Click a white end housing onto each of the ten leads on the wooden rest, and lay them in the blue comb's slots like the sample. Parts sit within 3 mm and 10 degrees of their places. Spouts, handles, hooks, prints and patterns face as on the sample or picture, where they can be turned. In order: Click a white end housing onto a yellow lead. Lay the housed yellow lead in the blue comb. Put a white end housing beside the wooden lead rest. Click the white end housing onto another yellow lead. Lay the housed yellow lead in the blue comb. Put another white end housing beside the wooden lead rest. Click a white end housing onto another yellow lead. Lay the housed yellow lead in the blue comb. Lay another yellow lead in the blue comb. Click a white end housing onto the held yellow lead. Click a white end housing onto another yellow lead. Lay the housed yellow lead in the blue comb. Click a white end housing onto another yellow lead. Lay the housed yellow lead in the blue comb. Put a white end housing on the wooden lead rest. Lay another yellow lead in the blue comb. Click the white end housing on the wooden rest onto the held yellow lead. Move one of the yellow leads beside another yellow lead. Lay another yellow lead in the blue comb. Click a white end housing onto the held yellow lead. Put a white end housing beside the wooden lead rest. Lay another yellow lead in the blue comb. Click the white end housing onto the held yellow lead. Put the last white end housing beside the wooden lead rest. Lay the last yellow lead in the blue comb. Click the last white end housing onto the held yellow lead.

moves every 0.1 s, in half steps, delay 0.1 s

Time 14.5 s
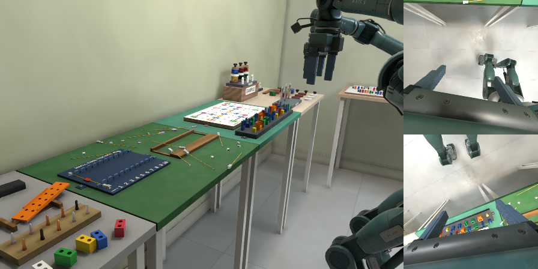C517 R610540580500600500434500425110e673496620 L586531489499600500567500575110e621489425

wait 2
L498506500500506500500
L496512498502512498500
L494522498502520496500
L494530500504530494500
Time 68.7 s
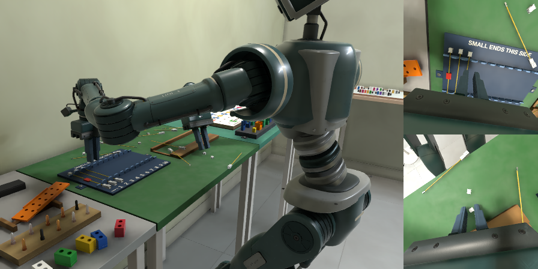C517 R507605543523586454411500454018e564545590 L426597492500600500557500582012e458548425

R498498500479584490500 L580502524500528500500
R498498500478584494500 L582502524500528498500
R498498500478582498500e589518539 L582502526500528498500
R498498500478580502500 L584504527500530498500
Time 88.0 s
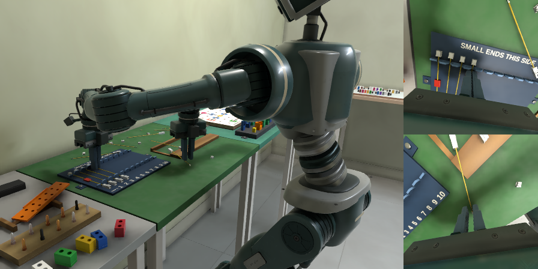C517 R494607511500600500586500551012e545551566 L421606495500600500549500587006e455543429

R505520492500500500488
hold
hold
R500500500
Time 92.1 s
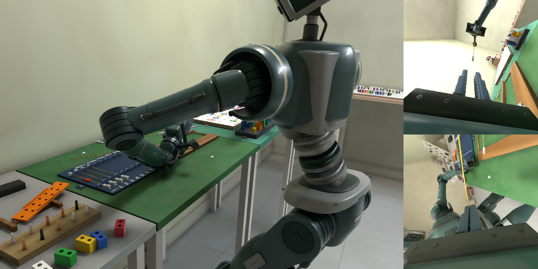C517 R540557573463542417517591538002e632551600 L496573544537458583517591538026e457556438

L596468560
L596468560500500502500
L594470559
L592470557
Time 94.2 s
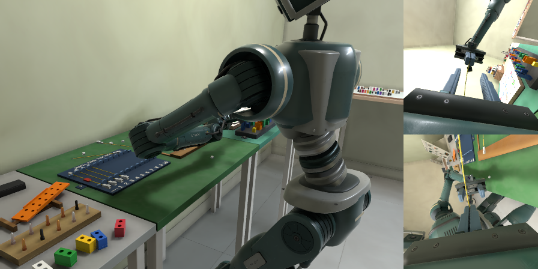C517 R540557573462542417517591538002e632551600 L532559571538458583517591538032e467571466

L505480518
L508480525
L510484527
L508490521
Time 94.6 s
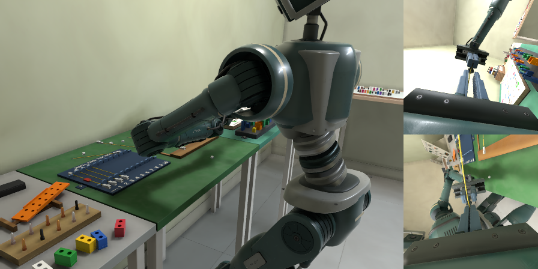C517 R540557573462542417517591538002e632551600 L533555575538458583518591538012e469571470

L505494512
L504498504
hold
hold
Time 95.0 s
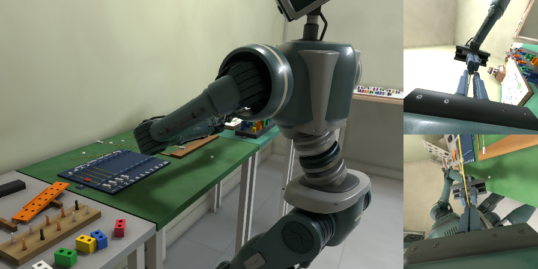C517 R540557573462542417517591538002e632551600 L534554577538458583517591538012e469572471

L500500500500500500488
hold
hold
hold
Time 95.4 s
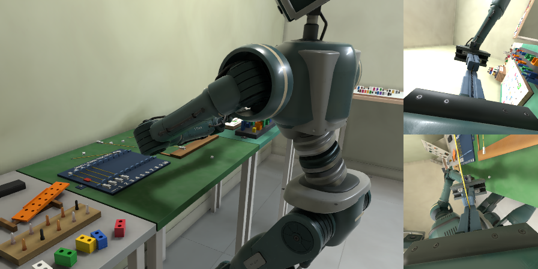C517 R540557573462542417518591538002e632551600 L534554577537458583517591538001e469572471

hold
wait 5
R500500500500500500510
hold
hold
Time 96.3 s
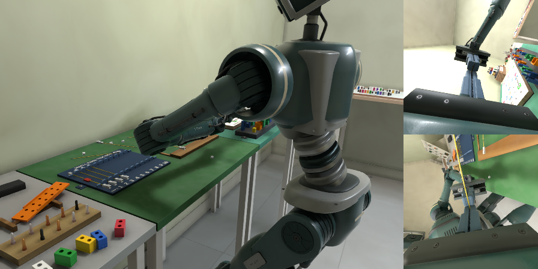C517 R540557573462542417518591538012e632550600 L534554577538458583517591538001e469572471

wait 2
R502498502
R503494510 L496500498
R509490519 L492502495498498502500
R504492522502500500500 L475506484490492505500
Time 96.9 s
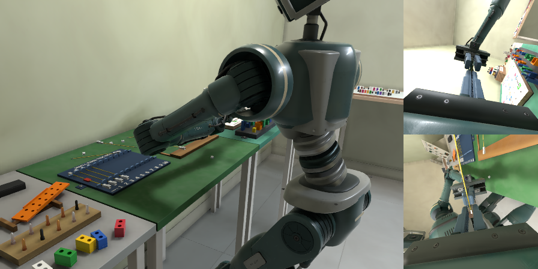C517 R541556574462542417518591538012e632550600 L533555577537458583517591538001e469571471

R494496522506500500500 L454512466481484509500
R475506514512500499500 L434516451473480510500e470486415
R454518502518500497500 L422518444469476510500e454450418
R438528495522500500500 L416520439465474509500e448420424
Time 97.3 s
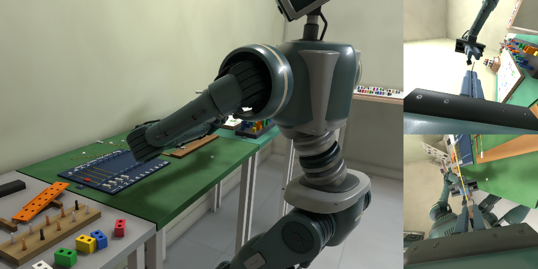C517 R538556578463547420518588544012e627550602 L523557569529474592508597525001e463568455

R429534490524500502500 L413526437463472509500e454408426
R425536490526500502500 L411526437461470507500
R425538488528500502500 L409524437460470505500
R425538490528500504500 L407526437460470503500
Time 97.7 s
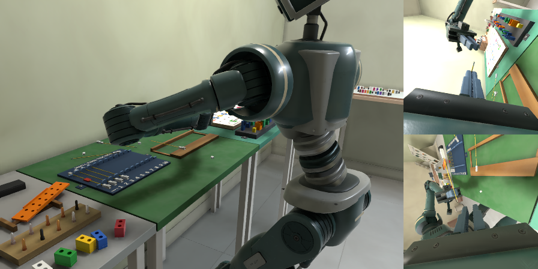C517 R521565576463563431517577561012e613552603 L502563553507505600500600495001e455548439

R425536488528498506500 L409526437460472501500
R423536488527498508500 L409526437460472499500
R423536488527498510500 L409524437460470497500
R425536490527496512500 L410526439460470493500
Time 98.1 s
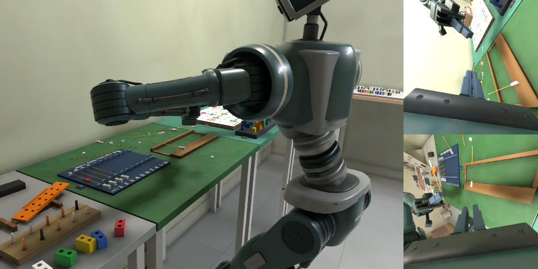C517 R505572573461573444512564576012e599552602 L483568540486533593504594467001e456534424

R425538490527496512500 L418526440461470491500
R423538490527496512528e469502490 L430526442461470489500e510460475
R423536488527494514500e443504482 L448524446461470489500
R423536488525494514500 L466524451461470487500
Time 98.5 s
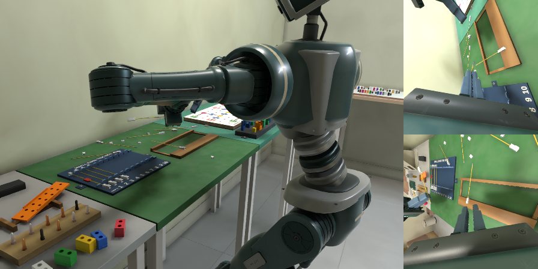C517 R491579571456578456504551586018e586553599 L469572528473556578518583447001e458526417

R423538488525494516500 L477526454461470483500
R425536490525492518500 L483526455463470481500
R425536490525490520500 L485524455463470479500
R425536490525492520500 L485524457465470479500
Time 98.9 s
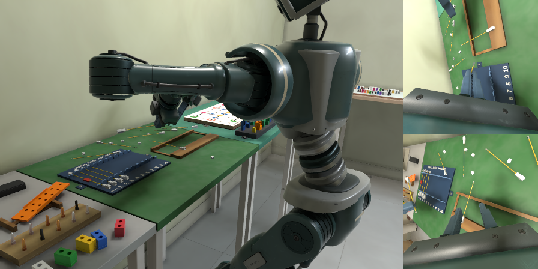C517 R474587569449580468494534594040e575555593 L465578518467578554541563434001e457522420

R423538488523490520500 L485524457468470477500
R425538488522490522500 L485524455470470476500
R423538488522488524500 L485526455470470474500
R427536490520488524500 L485526457472470472500
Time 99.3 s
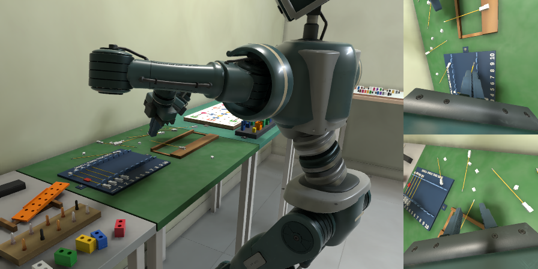C517 R458595566440576477482516597040e565557586 L462583509474593527564538434001e456521423

R434534493516490521500 L485524457472470470500
R448526494513492517500 L485522457476472470500
R468516496509494511500 L487520461480476474500
R484508499 L490516469486480479500e502496498
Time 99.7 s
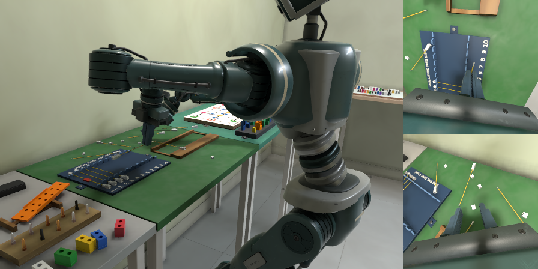C517 R445601564431570480473501596040e558559578 L459588499494600504584508446001e456522423

L493510481491488487500e500494500
L496504494496494494500
hold
R500504498500500500500
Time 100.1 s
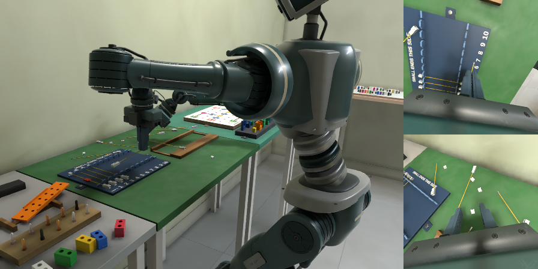C517 R444601565431570481473500596040e557559577 L458589497500600500587500451001e456521423

hold
L500498500
hold
hold
R498502500500500500478 L502502504
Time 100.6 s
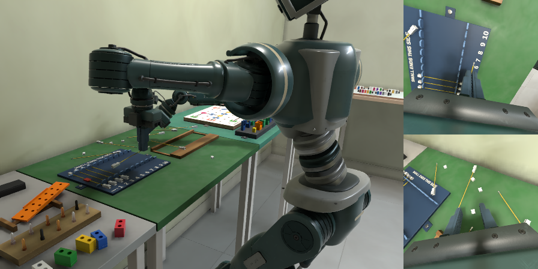C517 R444602564431570481473500596040e557559577 L458589497500600500587500451001e456521423

R496506502500498500500 L503504510
R494516500 L506506525
R494524500500498500500 L511510541
R496528500 L516514555
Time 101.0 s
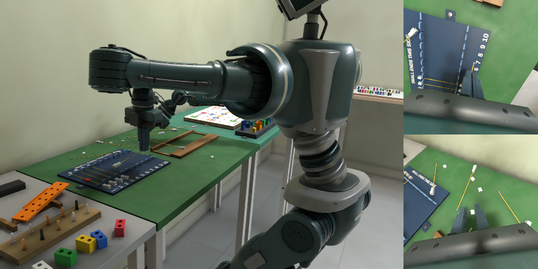C517 R443604564431570480472500596018e556560575 L459590500500600500587500451001e454521428

R498526502 L517516562
R500518500 L517514560
R500510500500500500482 L520512556
L517506543
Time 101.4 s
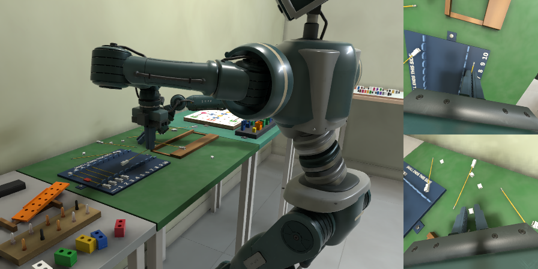C517 R443608565431569480471500596017e556561574 L463593513500600500587500451001e452521442

L514504533
L508502521e500496524
L507500511e501494514
L502500504e501496508
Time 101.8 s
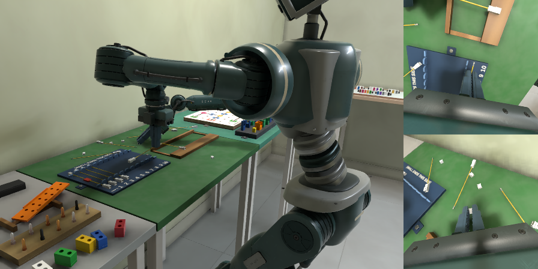C517 R443608565431569480472499596009e556561574 L465594519500600500587500451001e452521448

R500500498
R502480498
R502456498
R502438500500498500500
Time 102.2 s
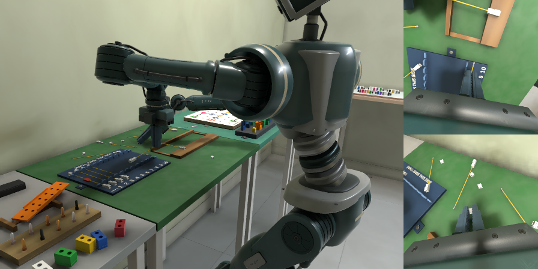C517 R443604564431570480471500596009e556560576 L465594519500600500587500451001e452520448

R506438494500494500500
R526456480500486500500
R545476461500476500500
R567494443500466500500
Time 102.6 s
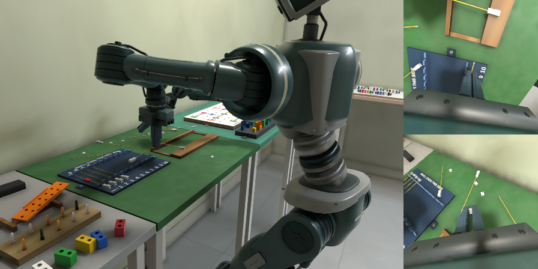C517 R447595562433570475465500594009e560557581 L465594519500600500587500451001e452520448

R582498430500458500500
R590500427500454500500
R590500423498452500500
R590500423498450500500
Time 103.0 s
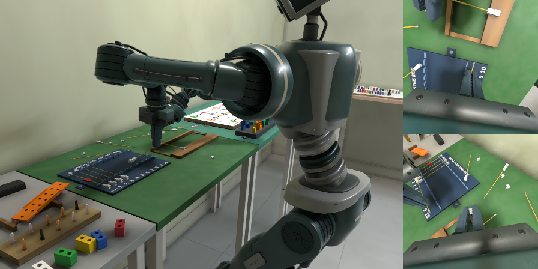C517 R466594545445570454436500576009e570561587 L465594519500600500587500451001e452520448

R588500425500452500500
R578502430500458500500
R559502438500466500500
R530500448500478500500
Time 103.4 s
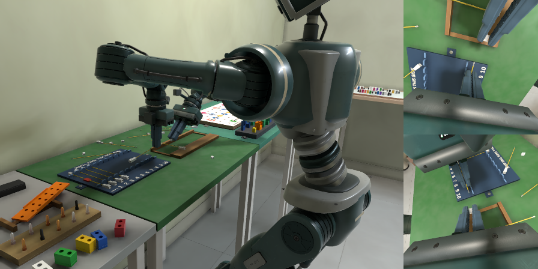C517 R482594531461570440416500554009e574564588 L465594519500600500587500451001e452520448

R507500458500488500500
R496500474
R493500487
hold
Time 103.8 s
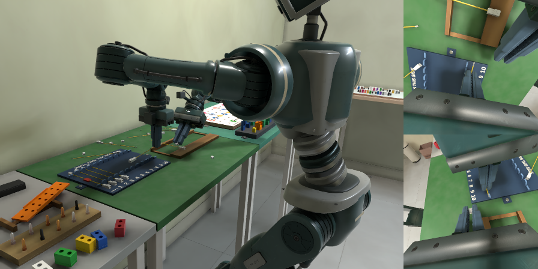C517 R482594524464570438413500549009e571564587 L465594519500600500587500451001e452520448

R498500498
hold
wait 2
L504500498
L510500495
